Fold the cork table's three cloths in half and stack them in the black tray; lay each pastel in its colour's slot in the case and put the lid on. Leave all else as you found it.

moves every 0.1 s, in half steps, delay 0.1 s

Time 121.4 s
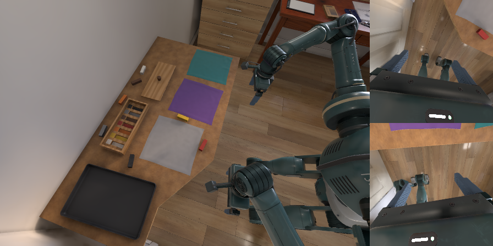C561 R589661379499600500516500599110e657598410 L546654270500600500516500599110e581614204

hold
B501499501
B504495505
B509491510
B514486514
B519482518
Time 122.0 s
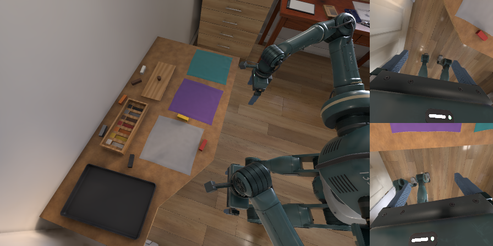C561 R585661380499600500514500599110e651598413 L545654270499600500514500599110e580614205

B522478523
B526475527
B529472529
B531469532
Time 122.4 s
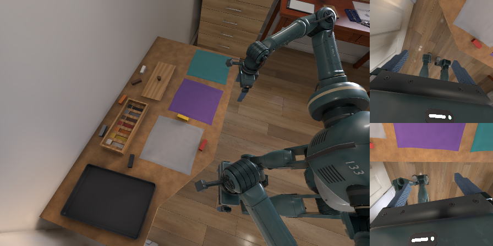C561 R569661385499600500507500600110e631598423 L537654272499600500507500600110e577614211

B533467534
B535466536
B537465537
B537464538
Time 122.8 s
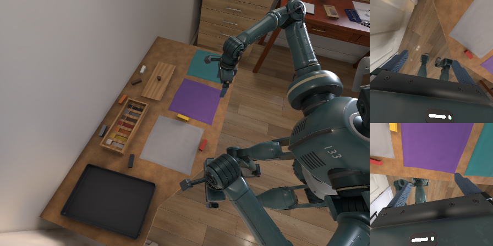C561 R546661390499600500496500600110e603598435 L526654274499600500496500600110e573614218

B537464538
B536466537
B534467535
B532469533
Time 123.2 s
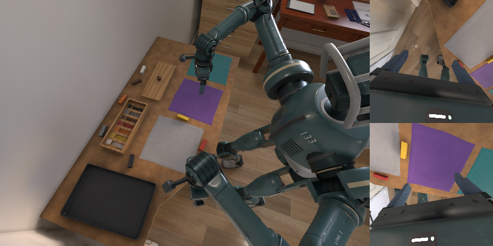C561 R520661392499600500484500599110e572598443 L514654275499600500484500599110e567614224

B530471530
B527473527
B524476524
B520481521
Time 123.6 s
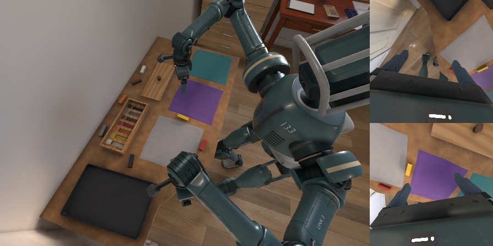C561 R500661392499600500476500597110e548598448 L504654275499600500475500597110e562614229

B515485517
B511489512
B507493507
hold
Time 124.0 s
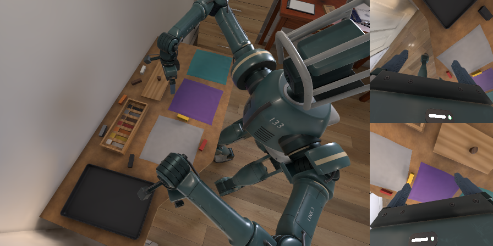C561 R490661391499600500471500596110e537598449 L500654274499600500471500596110e560614230

hold
hold
hold
hold
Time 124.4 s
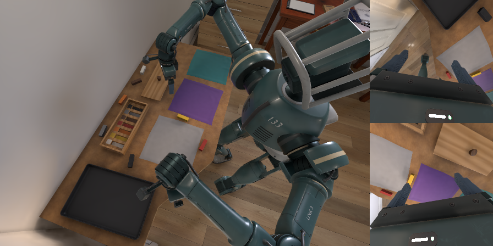C561 R490661391499600500471500596110e538598449 L500654274499600500471500596110e560614230

hold
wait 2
R499498502500502500500
R500496508498506500500
R499494513496512501500
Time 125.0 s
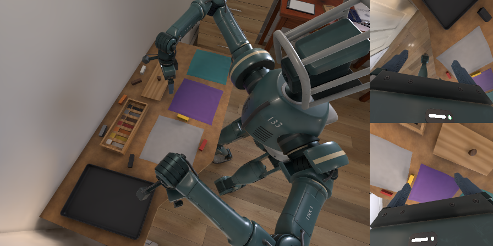C561 R490660392499600499473501596110e538598450 L500654274499600500471500596110e560614230

R498490517496516501500
R499488521496518501500
R500488525494522501500e523508519
R500486527492526502500e526510521
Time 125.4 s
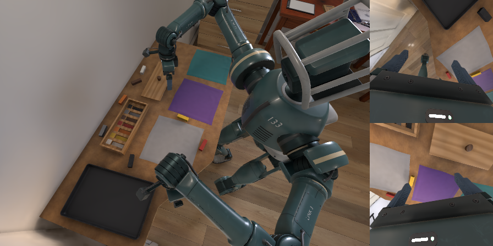C561 R489658396498600495487504599110e542600453 L500654274499600500471500596110e560614230

R500486527490528500500e526518524
R503486528488530501500e527526526
R505488528487534499500e527532528
R506490525485536497500e525538527
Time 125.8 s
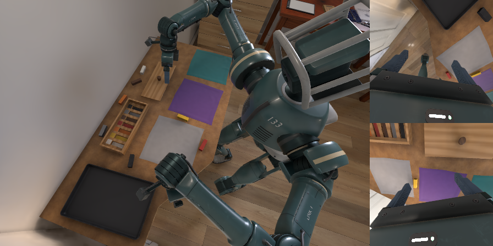C561 R490655402495599487510513599110e548606459 L500654274499600500471500596110e560614230

R505492521483534496500e525540525
R504492517482534494500e520546524
R505494513480534493500e515554521
R506498507477534491500e512556518
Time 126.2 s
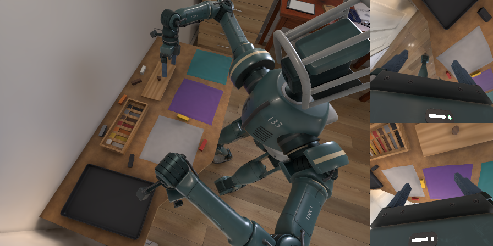C561 R491653406494596474537526589110e553617465 L500654274499600500471500596110e560614230

R505498497477532489500
R505498486478528487500
R503498479478524485500e488560501
R501496471477522483500e480558495 Le502502500
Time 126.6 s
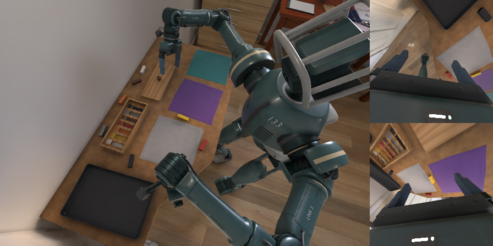C561 R492653404496591458558536573110e552631466 L500654274499600500471500596110e560614230

R501496463479518482500
R499494453481514482500e460560481
R498496447484508483500e452550472
R496494441488502486500e447538468
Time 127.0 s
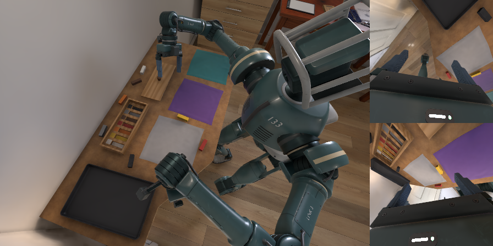C561 R492652394503584445570537561110e544643462 L500654274499600500471500596110e560613230

R492500434493496487500e442526463
R485508430498490490500e435520454
R481516430501482498500e437510451
R481522430506478501500e441500451
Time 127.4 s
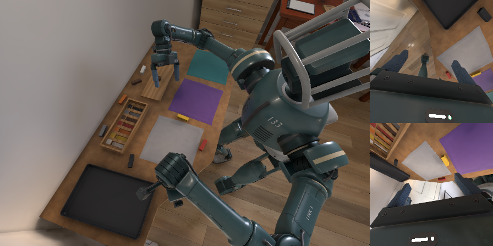C561 R489653379513582444568534565110e530648453 L500654274499600500471500596110e560614230

R484524432509478504500e445490452
R486522433512478507500e449484451
R487518439514478509500e450476448
R486516444516478508500e454472447
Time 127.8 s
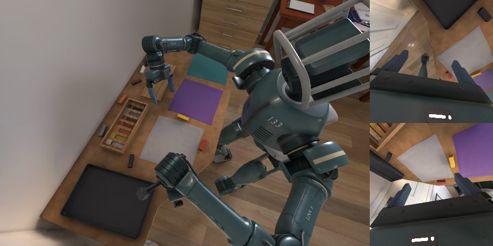C561 R486658365518588455554529579110e518644441 L500654274499600500471500596110e560614230

R488514449519480510500e462468452
R490512457519482512500e466462453
R489508464520482514500e471458456
R489506470520484514500e476458459
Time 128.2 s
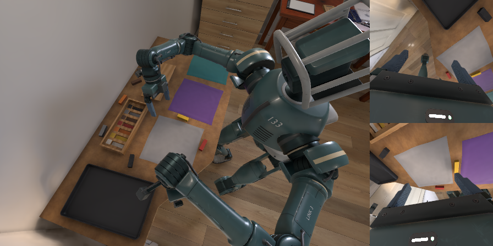C561 R483661355516595472539520590110e510636430 L500654274499600500471500596110e560614230

R486504477520488514500e483460463
R487502480520490514500e485458464
R486500485519490512500e488464466
R487498491517492510500e494464475
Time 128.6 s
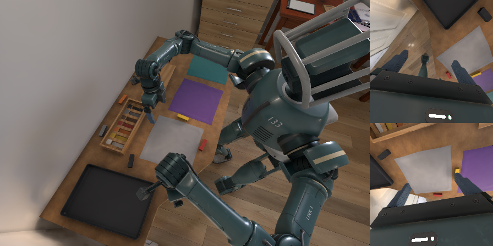C561 R480661350509599488529509595110e506627422 L500654274499600500471500596110e560613230

R486498495513494511500e497466480
R489496497513494509500e498474484
R491496496510496508500e496482483
R493498498508498506500e500484490
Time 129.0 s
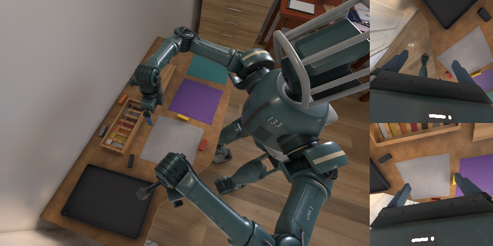C561 R478660349502600497525502597110e506622419 L500654274499600500471500596110e560614231

R496500499
R498498500502500501500
hold
R500500500
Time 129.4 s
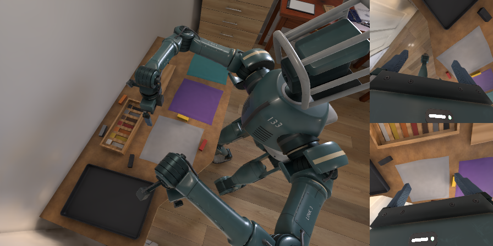C561 R477660349500600500525500597110e506620417 L500654274499600500471500596110e560614230

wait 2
R499502496500500500496 L506500515500504500496
R498502492500500500489 L512502534500508500489
R496506491 L519504553500514500500
R495508487500502500490 L524506566500518500490
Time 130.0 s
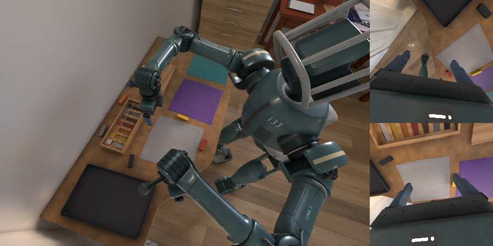C561 R477661348500600500525500597099e505620415 L502654279499600500475500597099e558614232

R494512485 L528512573500520500500
R496516484498502500490 L529518577500522500490
R496522484498502500500 L529522575500524500500
R495524487500502500490 L526524572500524498490
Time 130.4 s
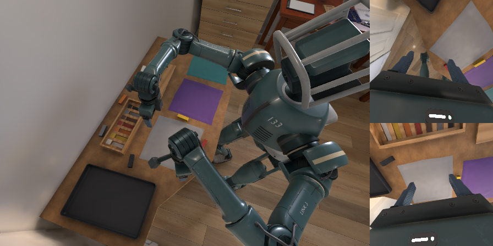C561 R476664344500600500526500596080e504622413 L508658296499600500491500600080e553614238

R495526489500502500500 L524528566500524498500e476502530
R497528488500502500489 L523532560502524500489
R498532490500502500500 L521534555502522500500
R498534490500502500493 L520536551500522500493
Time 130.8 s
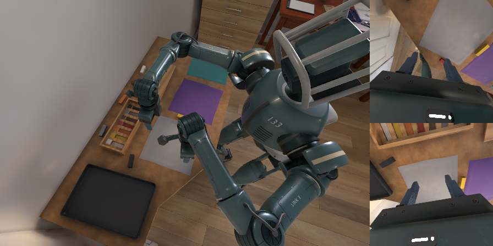C561 R475670342500600500528500596060e503624411 L513664310500600500509500600060e548616244

R496532493 L517538545500522500500
R498534492500502500500 L516542539500518500500
R498542492 L514552534500514500500
R499548494500502500500 L513560530500510500500
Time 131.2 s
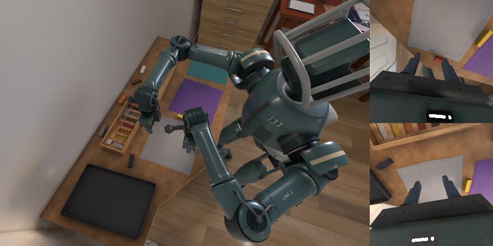C561 R475676340500600500529500596055e503627410 L517672318500600500523500597055e545619249

R499548496 L510564524500508500500
R500544498500502500500 L509562520502508500500
R500536498 L507552513
R500528500 L504536507500504500500
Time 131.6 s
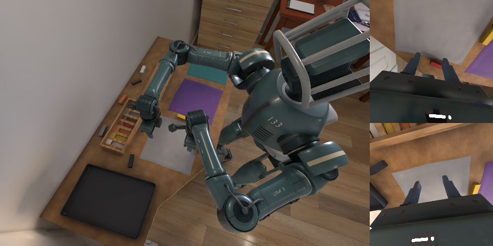C561 R474687339500600500530500595055e502632409 L519685324500600500530500595055e542626252

R502514500 L501518504
R500504500
hold
hold
R500504500 L500506498
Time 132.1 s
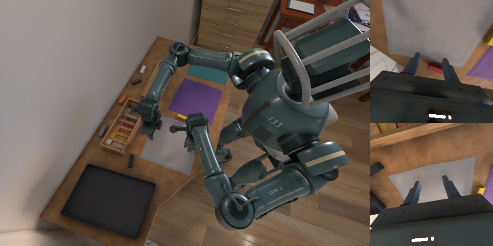C561 R474690339500600500531500595055e502633409 L520690325500600500532500595055e541628253

R500510500 L501512498
R502518500 L501518498
R502522500498502500500 L502522500
R502524500 L502524500
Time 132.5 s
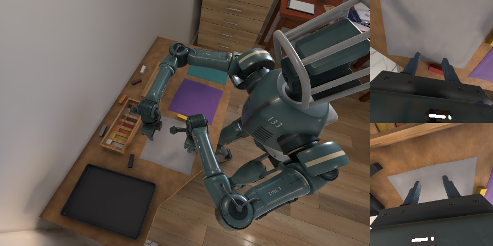C561 R474693339500600500531500595055e502635409 L520693325500600500531500595055e541630253

R500524502 L501524498
R500520502 L501520498
R500514500 L501514498
R500506500500500502500 L500506500
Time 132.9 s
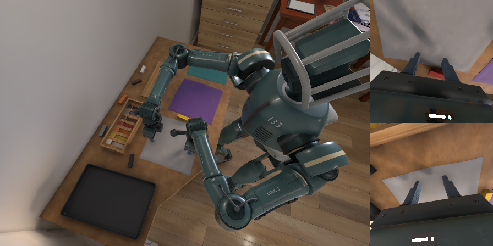C561 R475698339500600499532501595055e502637409 L520698324500600500531500595055e541633253

L500502500
hold
hold
R500502500 L500502500
R500504500 L500504500
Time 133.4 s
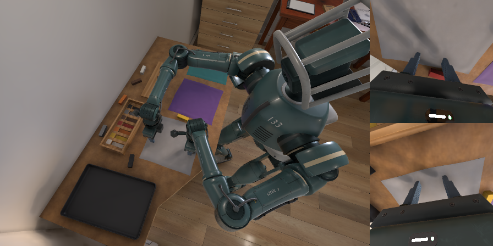C561 R475698339499600499532501595055e502637409 L520699324500600500531500595055e541633253

R500506500 L500506500
R500508500 L500506500
R500508500 L500506500
R500506500 L500506500
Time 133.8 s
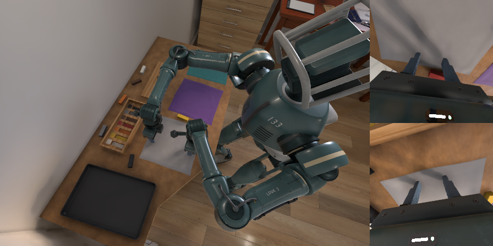C561 R475700339499600499532501595055e502638409 L520700324500600500531500595055e541634253

R500508500 L500506500
L500506500
L500506500500498500500
L500508500
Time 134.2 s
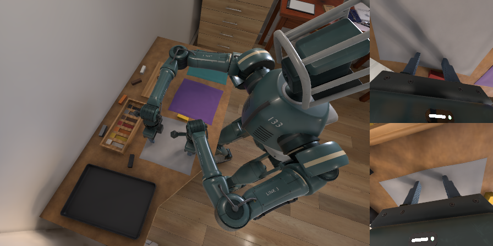C561 R475700339499600500532501595055e502638409 L520701324500600500531500595055e541634253

L500508500500500500500
L500506500
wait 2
R500508500500500498495 L500506500500500500495
hold
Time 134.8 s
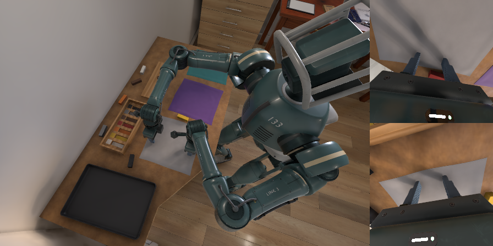C561 R475700339499600500532501595054e502638409 L520701324500600500531500595055e541634253

hold
hold
R500508500500500500495 L500506498500500500495
hold
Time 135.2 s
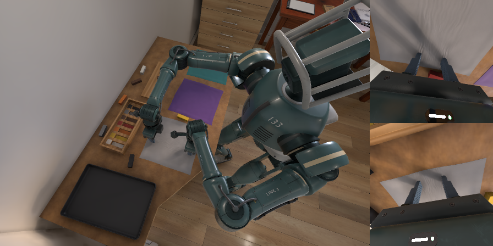C561 R474700339500600499532501595046e502638409 L520701325500600501531500595046e541634253

hold
R500506500
R500506500500500500494 L500506500498500499494
R500508500
L500506498500500500500
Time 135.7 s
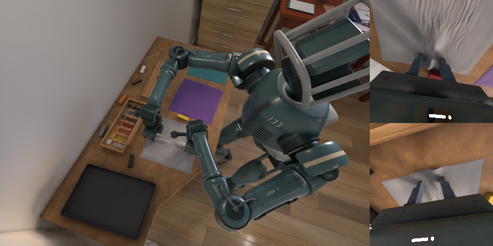C561 R474700339499600499532501595040e502638409 L520701325500600500531500595040e541634253

hold
R500508500500500498494 L500508498500500500495
hold
L500506498
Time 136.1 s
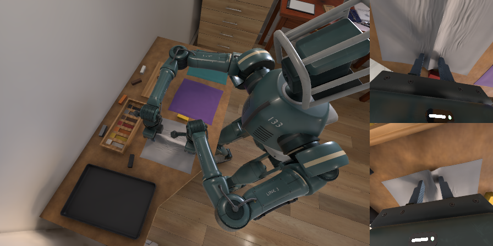C561 R474700339500600499532501595035e502638409 L520701325500600500531500595035e541634253

hold
R500508500500500500495 L500506500500500500495
hold
hold
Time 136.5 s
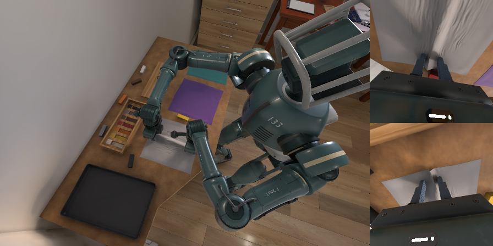C561 R474700339499600499532501595031e502638409 L520701325500600501531500595031e541634253

hold
R500506500500500500494 L500508498500500500494
hold
R500508500 L500506498
hold
R500508502500500498495 L500506500500500498495
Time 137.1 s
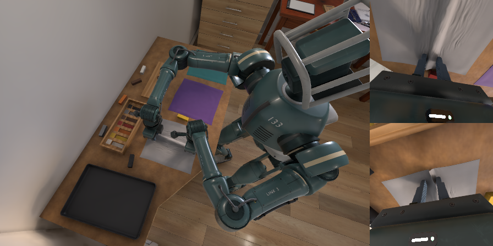C561 R474700339499600499532501595025e502638409 L520701325499600501531500595025e541634253

hold
hold
R500508500
R500508500500500500494 L500508500500500500494
hold
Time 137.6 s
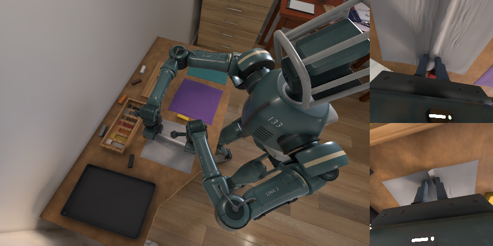C561 R474700339500600499532501595017e502638409 L520701325500600500531500595017e541634253

L501506498
hold
R500508500500500500495 L500506498500500500495
hold
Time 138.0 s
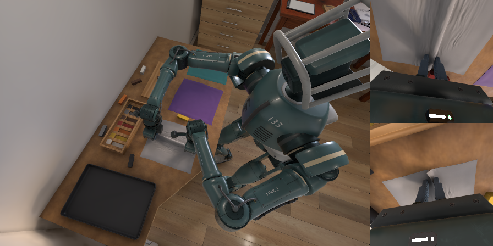C561 R474700339499600499532501595011e502638409 L520701325500600501531499595011e541634253

L500508498
hold
R500508500500500498497 L500506498498500499496
R500506500500500498504
R500508500
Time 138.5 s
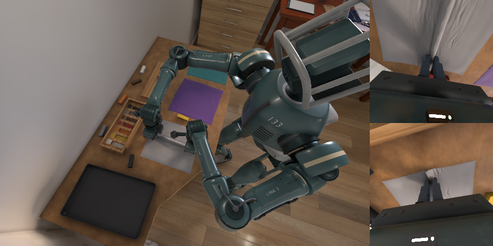C561 R474700339500600499532501595007e502638409 L520701325500600500531500595010e541634253

hold
R500506498500500500490 L500508498500498500495
hold
R500508498 L500506498500500500500
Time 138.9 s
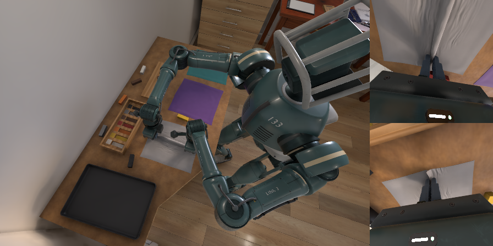C561 R475700339500600500532500595002e502638409 L520701325500600500531500595008e541634253

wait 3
R500506498 L500508498
hold
hold
R500508498 L500506498
hold
hold
R499506496500498500510 L501504498500500500510
R499502496500498500517 L501500496498500500512
R499502496 L499498496
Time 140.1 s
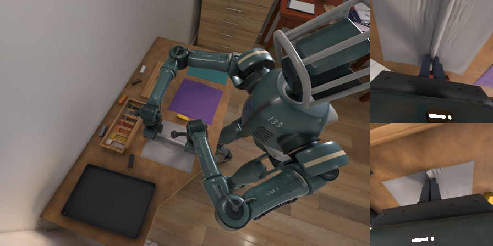C561 R474700339500600499531501595011e502638409 L520701325500600500531500595019e541634253

R499500496502500500513 L499498496500500498508
R499500494 L499498494
R498500490500500500505 L498500492500500500504
R498500490 L499500494
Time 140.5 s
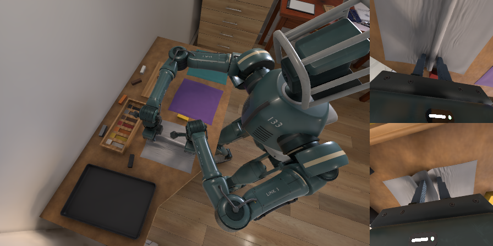C561 R474700338500600501531499595032e502638407 L520700323500600500531500595032e541634252

R498500492 L499500494
R499500494
hold
hold
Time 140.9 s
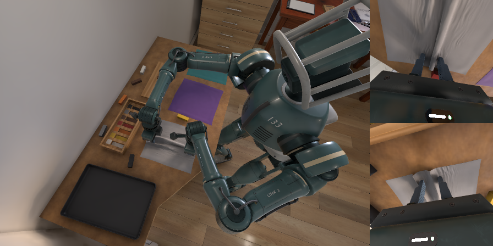C561 R474700336500600500531500595033e502638406 L520700322500600500531500595033e542634251

hold
R499502502
R500502502500500500494
R501502504
R501502506500500500490
R501502506
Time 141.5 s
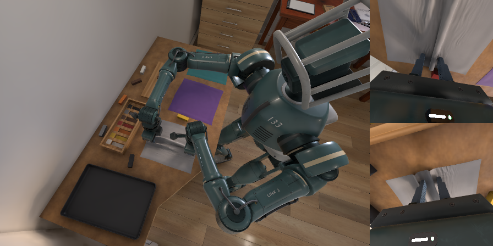C561 R474700337500600500531500595023e502638406 L520700322500600500531500595033e542634251

R504502507500500500492
R504502507
R502502508500500500495
R502502508
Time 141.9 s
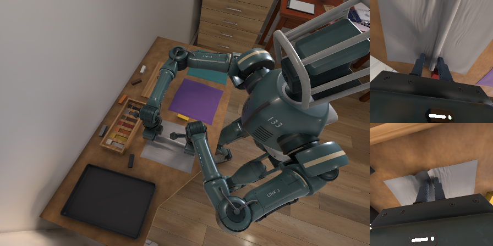C561 R474700338500600500531500595010e502638408 L520700322500600500531500595033e542634251

R501502506
R501502504
hold
R500498502
